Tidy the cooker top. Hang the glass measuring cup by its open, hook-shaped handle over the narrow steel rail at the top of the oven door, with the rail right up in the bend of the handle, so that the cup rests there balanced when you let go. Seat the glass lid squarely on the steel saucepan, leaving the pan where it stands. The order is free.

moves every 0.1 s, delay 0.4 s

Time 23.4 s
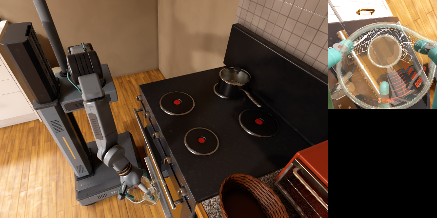C544 R480710346542589484436542565097t500445647i550532646m455530647e435590399

R500496501t500508500i473488497m527491495
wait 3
R504504502502500498500
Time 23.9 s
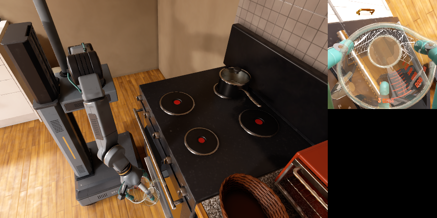C544 R480710346542589484436542565097t500445647i550532646m455531647e435590399

R509511503504499497500
R513518505505498496500i472489497
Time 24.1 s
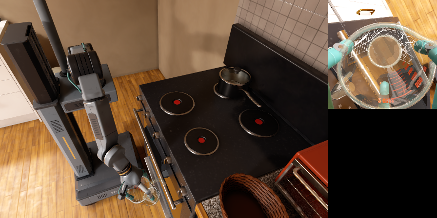C544 R480710346542589484436542565097t500445647i550532646m455531647e435590399

R514522505505498496500
R514525506504499496500
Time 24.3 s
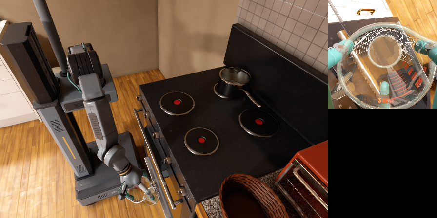C544 R480710346542589484436542565097t500445647i550532646m455531647e435590399

R513527506503499496500t501507500m526491496
R513526506
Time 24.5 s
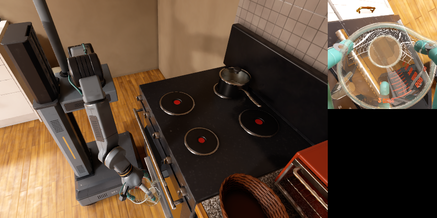C544 R482713346544589487437541566097t500445647i550532646m455531647e436592398

R512523505501500497500
R511521505
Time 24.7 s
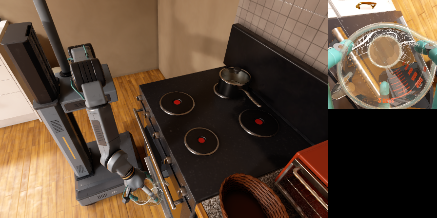C544 R485717347546588490437540566097t500445647i550532646m455531647e437596397

R509518504t501507500i472489497m527490495
R507515504500500498500t501507500
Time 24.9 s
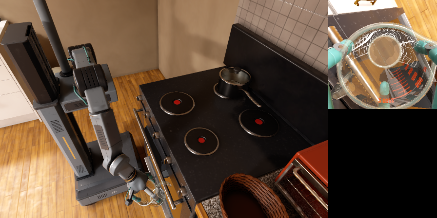C544 R487722348547588492437540566097t500445647i550532646m455531647e438601396

R505510503t501507500m526490495
R503505503t501507500i471489497
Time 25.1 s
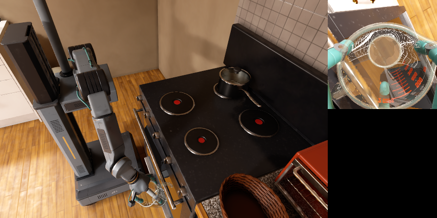C544 R489726349548587492438541567097t500445647i550532646m455531647e439606395

hold
hold
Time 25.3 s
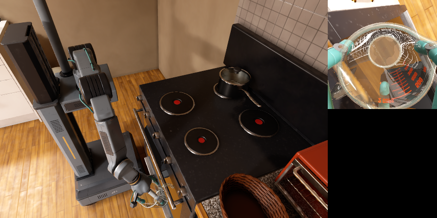C544 R491730350549587492438541567097t500445647i550532646m455531647e440609395

R501500501t501505500i479491499m519493498
R500499501t500502500i493497501m507498500
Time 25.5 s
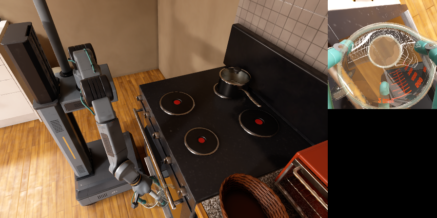C544 R492732350550586492438542567097t500445647i550532646m455531647e441612395

Rt500499500i501501500m499501500
R499498501t500497500i503502500m498502500
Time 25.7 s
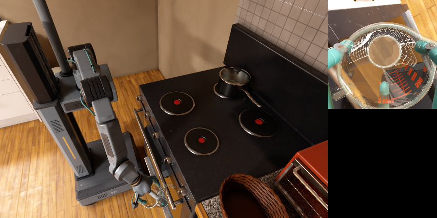C544 R492732350550586492439542567097t500445647i549533646m454530647e441612395

R499497501t500495500i504502500m496503500
Rt500481500i514505500m483508500
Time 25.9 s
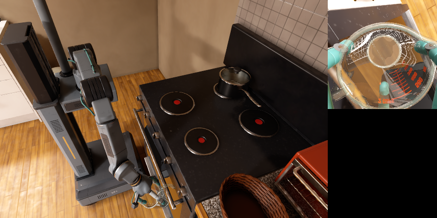C544 R492732350551586492439542567097t500445647i550532646m454530647e441612395

R499497500t500479500i521508499m479509500
R499497500t500485501i519507499m482507500
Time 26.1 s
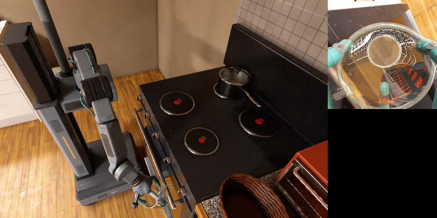C544 R492732350551586492439542567100t500444647i552534646m453531647e441613394

Rt500494500i507502500m491503499
R498497500t500494499i498498501
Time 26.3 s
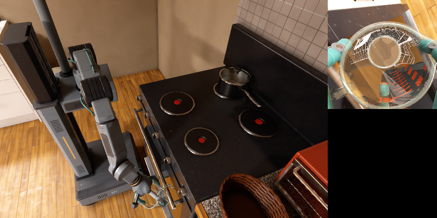C544 R492732350551586492439542567108t500440647i555536646m450533647e441612394

R498496501t500496499
R497495500t500498499
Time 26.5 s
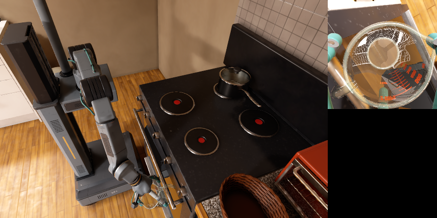C544 R491731350550586492438542567140t500424647i570542646m434540647e441612395

R497494500i499500500
R496493500
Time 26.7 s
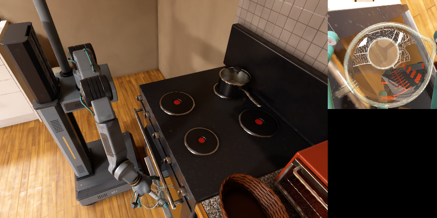C544 R491731350550586492438542567142t500421648i574543646m430541647e441612395

R494490499
R492486498
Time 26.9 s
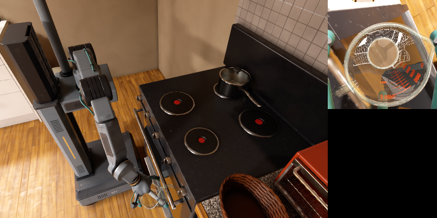C544 R491731350550586492438542567142t500417647i572541646m429541646e440611394

R489482497
R486477496
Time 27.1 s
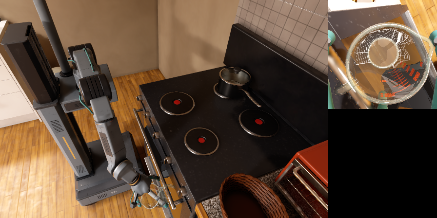C544 R490730349550586492438542567142t500418646i571541646m429541646e440611394

R483473495
R481469494
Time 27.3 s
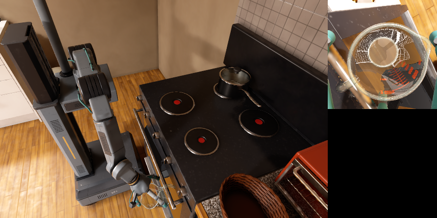C544 R489728349550586492438542567142t500418646i571541646m429541646e440609394

R480468494
R481468494
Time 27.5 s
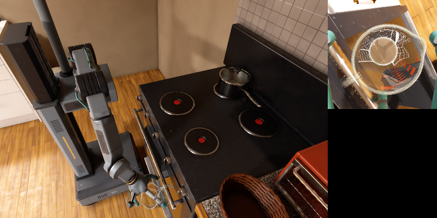C544 R488725348550586492439542567142t500418646i571541646m429541646e438607394

R482470495
R484474495
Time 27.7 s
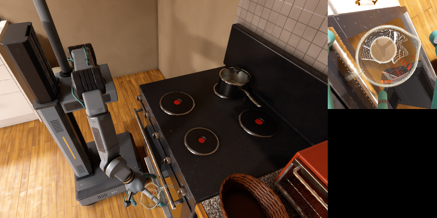C544 R485721347550586492439542567142t500418646i571541646m429541646e436603394

R488480497
R491486498
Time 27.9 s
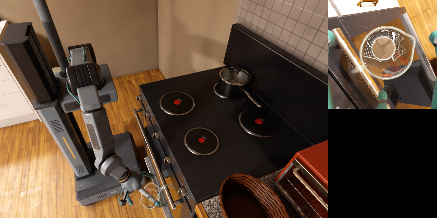C544 R481715346550586492439542567142t500418646i571541646m429541646e434599395

hold
hold
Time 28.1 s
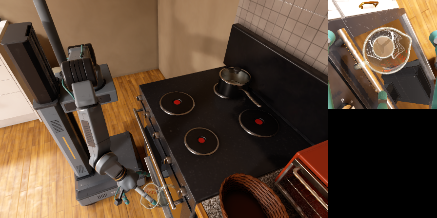C544 R478711345550586492439542567142t500418646i571541646m429541646e431595395

hold
hold
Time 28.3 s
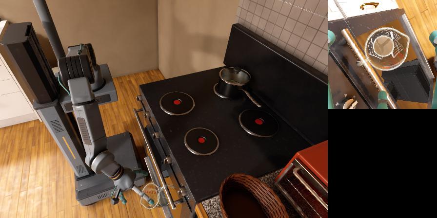C544 R476707344550586492439542567142t500418646i571541646m429541646e429592395

hold
hold
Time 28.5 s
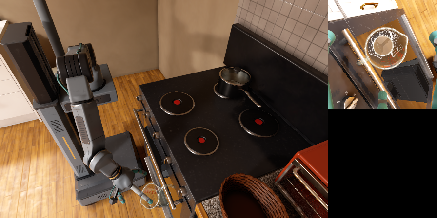C544 R475706344550586492438542567142t500418646i571541646m429541646e428591396

hold
hold
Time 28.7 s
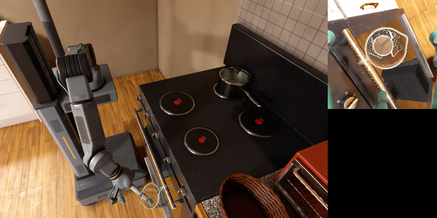C544 R475706344550586492438542567142t500418646i571541646m429541646e428591396

hold
hold
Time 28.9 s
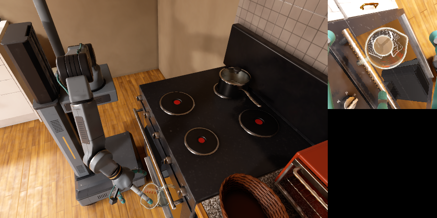C544 R475706344550586492438542567142t500418646i571541646m429541646e428591396

hold
hold
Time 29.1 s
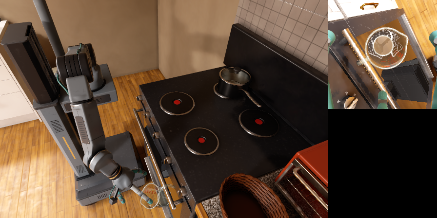C544 R475706344550586492438542567142t500418646i571541646m429541646e428591396

hold
hold
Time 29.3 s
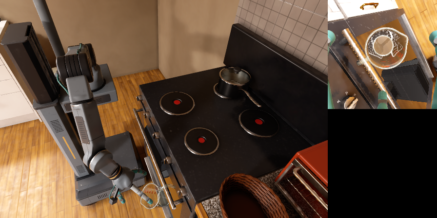C544 R475706344550586492438542567142t500418646i571541646m429541646e428591396

done
